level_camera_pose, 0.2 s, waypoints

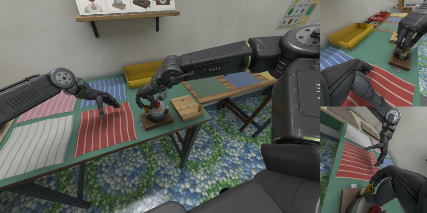R -58 357 356, 0 100 0, -94 0 33, 24, tips 12 21 104, 20 57 105, 6 58 105, -8 34 55, -18 33 50. L -213 383 354, 39 83 -41, -35 -28 -90, 81, tips 13 10 103, 18 -89 104, 3 -90 105, -11 -90 102, -24 -88 86. Base. Head -20 45. Camera 467, 0 71 71, 100 0 0
R485589339500600500406500533024t500500500i500500500m500500500r500500500l500500500 L447596339539583459465472410081t500500500i500500500m500500500r500500500l500500500 B500500500 E500500

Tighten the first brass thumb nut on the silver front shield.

R485589339500600500406500533015t500504500i500495500m499495500
